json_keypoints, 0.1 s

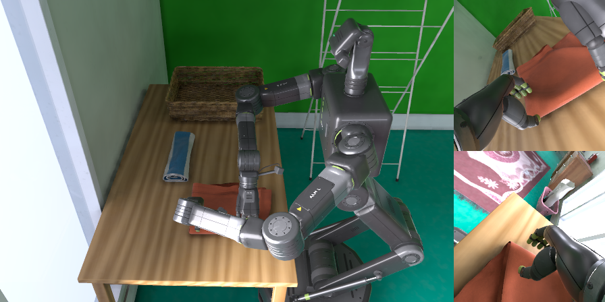R 317 198 56, 0 -13 -99, -5 99 -13, 56, tips 15 12 124, 21 82 125, 4 84 125, -13 84 122, -27 85 109. L 502 209 56, 0 -12 -99, -5 99 -12, 55, tips 15 -13 124, 21 -82 125, 4 -83 126, -13 -84 121, -27 -85 109. Base. Camera 338 1103 1080, 6 -78 -62, -100 -7 0
{"right": {"points": [316.6, 213.3, 174.7, 319.0, 160.2, 60.6, 315.0, 235.5, 50.8], "thumb": [14.9, 11.9, 124.4], "index": [21.3, 82.1, 125.1], "middle": [4.4, 83.7, 124.9], "ring": [-12.7, 83.8, 121.6], "little": [-27.2, 85.4, 109.4]}, "left": {"points": [501.3, 223.9, 175.2, 499.9, 246.6, 51.5, 503.7, 172.1, 60.6], "thumb": [15.0, -12.7, 124.3], "index": [21.3, -82.4, 125.3], "middle": [3.8, -83.3, 125.6], "ring": [-12.7, -83.9, 121.5], "little": [-27.4, -85.2, 109.3]}, "base": [0.0, 0.0, 0.000]}

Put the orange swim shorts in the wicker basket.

{"right": {"points": [316.3, 211.4, 157.3, 319.4, 160.7, 42.3, 315.5, 235.3, 33.9], "thumb": [15.4, 11.5, 124.4], "index": [21.3, 82.1, 126.1], "middle": [4.4, 82.1, 124.9], "ring": [-12.7, 82.6, 121.6], "little": [-27.3, 85.1, 109.4]}, "left": {"points": [499.8, 223.8, 157.9, 498.3, 247.4, 34.3, 502.0, 172.3, 43.1], "thumb": [14.8, -12.6, 124.3], "index": [21.4, -82.3, 125.3], "middle": [3.7, -82.5, 125.6], "ring": [-12.7, -82.2, 121.5], "little": [-27.4, -84.7, 109.3]}, "base": [0.1, -0.1, 0.000]}
